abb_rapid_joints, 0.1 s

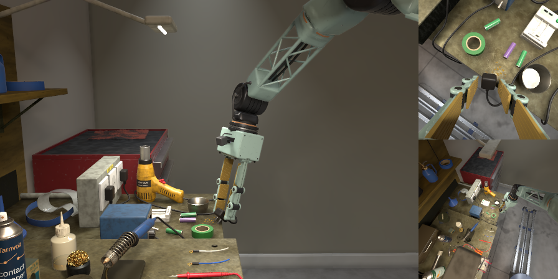R joints 58 62 66 -162 -52 -97, 627 -808 -4, 22 11 -97, 46 -89 1, 52. Torso joints 161. Camera 694 258 399, -2 -98 -18, -100 2 0
MoveAbsJ [58.3,61.8,65.9,-162.0,-52.2,-96.8], vmax, fine, tool0;
g_MoveTo 51.9;
Set_torso [161.2];

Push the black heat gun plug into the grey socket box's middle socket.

g_MoveTo 11.9;
